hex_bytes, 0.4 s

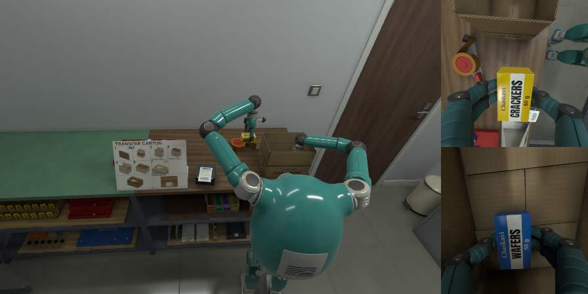R 526 1106 1090, -2 100 -1, -4 1 100, 47, tips 0 -33 146, 12 31 147, -12 31 146. L 202 844 1067, 0 100 0, 10 0 -100, 44, tips 0 31 145, 12 -31 146, -12 -30 146. Base. Camera 1135, 3 66 75, 100 -4 0

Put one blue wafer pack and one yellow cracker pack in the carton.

8008008008008008008BD8007D080180082D80180082C801800800800800800800C53800800800800800800800800800800800800
